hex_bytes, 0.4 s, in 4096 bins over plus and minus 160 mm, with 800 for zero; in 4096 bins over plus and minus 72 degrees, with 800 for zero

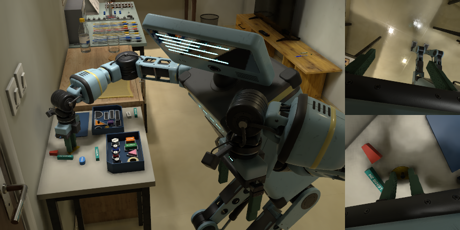R -403 842 1153, 0 100 -1, 24 1 97, 25. L 140 545 569, 0 100 0, -37 0 93, 110. Base. Camera 1641, 0 52 86, 100 0 0

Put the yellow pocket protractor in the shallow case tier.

8018057FB800800800FFF800800800800800800000800800800
